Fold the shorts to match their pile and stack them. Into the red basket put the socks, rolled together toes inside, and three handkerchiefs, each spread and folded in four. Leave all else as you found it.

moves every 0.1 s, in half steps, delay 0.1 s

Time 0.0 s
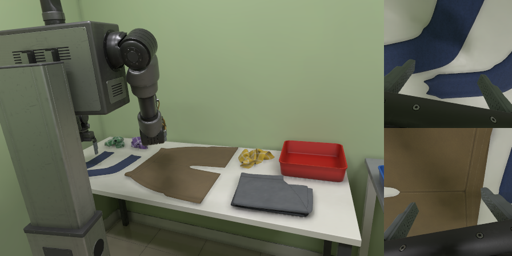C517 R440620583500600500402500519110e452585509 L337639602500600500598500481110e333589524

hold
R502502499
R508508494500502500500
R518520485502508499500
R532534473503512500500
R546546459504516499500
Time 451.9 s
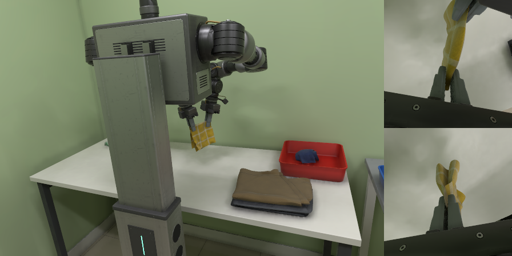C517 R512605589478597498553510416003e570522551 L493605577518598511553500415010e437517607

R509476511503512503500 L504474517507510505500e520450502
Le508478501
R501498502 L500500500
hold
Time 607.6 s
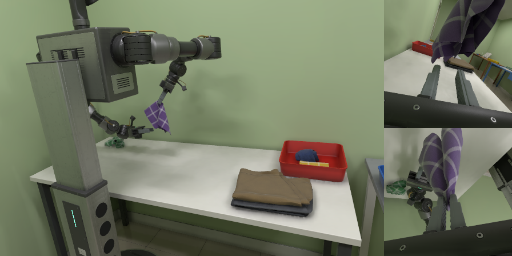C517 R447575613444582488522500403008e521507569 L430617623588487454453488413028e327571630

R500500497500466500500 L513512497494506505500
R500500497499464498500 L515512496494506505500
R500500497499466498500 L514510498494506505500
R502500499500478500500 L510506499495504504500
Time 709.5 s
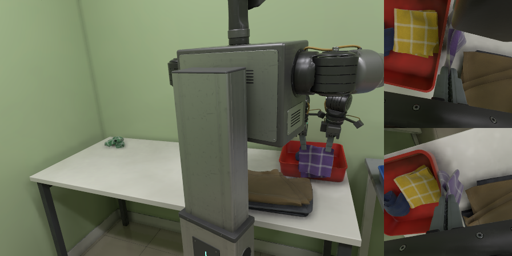C517 R634618507495599514459510410003e676532455 L613618517518598503459510410003e566526559

R514508532504502499500 L513508534504500499500
R519510544504502499500 L517510546506500498500
R519510544506502498500 L518512543
R518518540 L518518540
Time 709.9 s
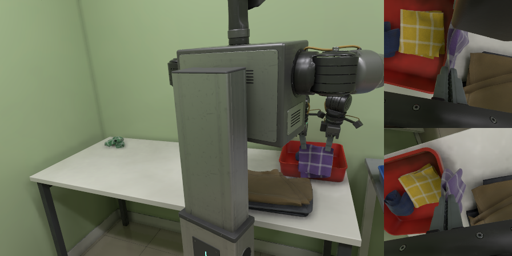C517 R637619514495599516458512410003e675533458 L616619523519598505459513410003e564527561

R515526534 L515526534502500499500
R514532532 L514532532
R514534532 L514534532
R513534531 L513534531
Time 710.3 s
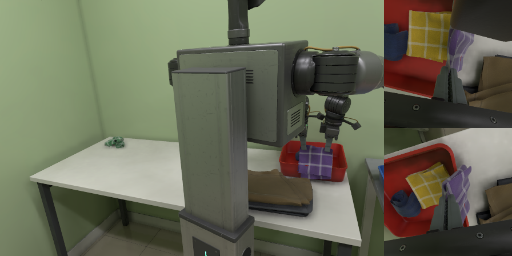C517 R640625521496598517458514410003e673537461 L619625530520598506459514410003e563531562

R513534528 L513534528
R513536525 L512536527
R513536525 L512536524
R511538522 L511536522
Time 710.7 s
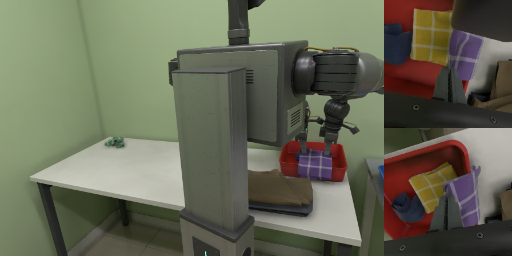C517 R642631526496598517458514410003e671540464 L621631535520598506459514410003e563535562

R509536524 L511538522
R511536522 L509538524
R511536522 L509536524e500520494
R509534524500500500500 L509534524e500518494
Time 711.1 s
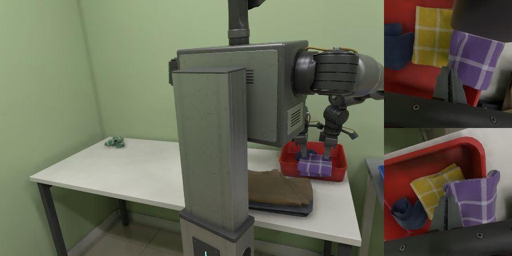C517 R645639531496598517458514410003e667546468 L624639540520598506459514410003e563541561

R511532522e482512525 L512530524498500501500e504516492
R511528525498500501500 L511528525
R512526524 L511526522497500500500
R506518516 L506518516
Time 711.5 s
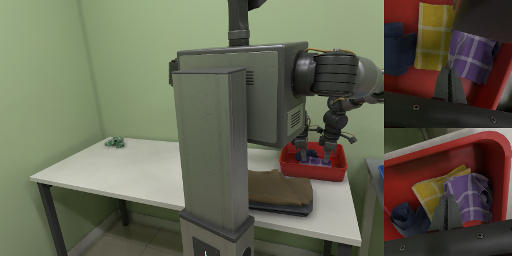C517 R646645535496599516458513410003e665548471 L626645545519598505458513410003e563544559

R502506506499500498500
R500498500
hold
hold
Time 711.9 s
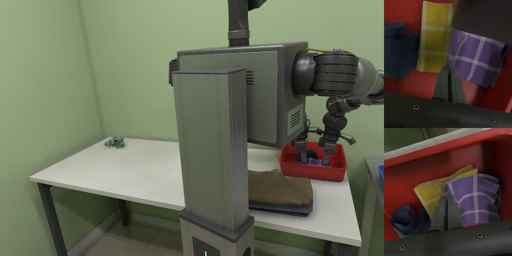C517 R647647537496599515458512410003e663549474 L626647547520598504459512410003e563546559

hold
hold
R500500503
L498500501
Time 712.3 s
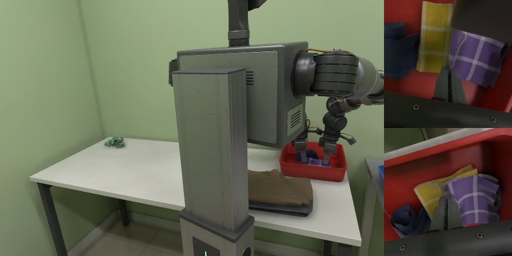C517 R647647537496599515458512410003e663549474 L626647547520598504459512410003e563546559

hold
hold
L500500500
hold
R502502506 L502502506
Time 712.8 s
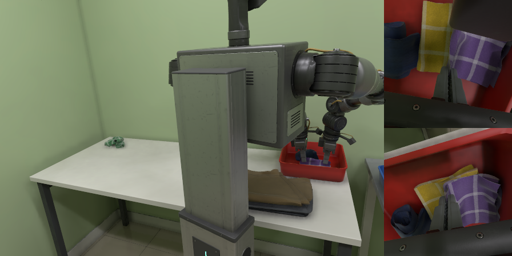C517 R647647537496599515458512410003e662549474 L626647547520598504459512410003e563546559

R506508516498500501500 L507508515498500501500
R509512524 L511512522
R512514527498500501500 L512514527497500503500
R511512525498500501500 L512512527
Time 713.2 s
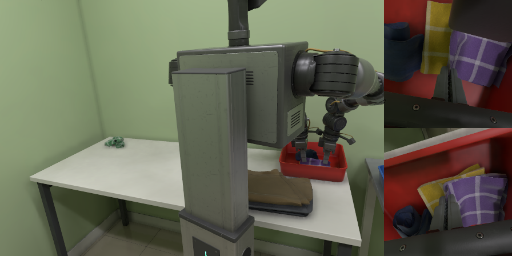C517 R649649541495599514458511410003e659551478 L628649551519598503458511410003e564548557

R511510525 L511510525
R511510522497500500500 L511508522497500500500
R511510522497500500500 L510508521
R507506518 L508506519
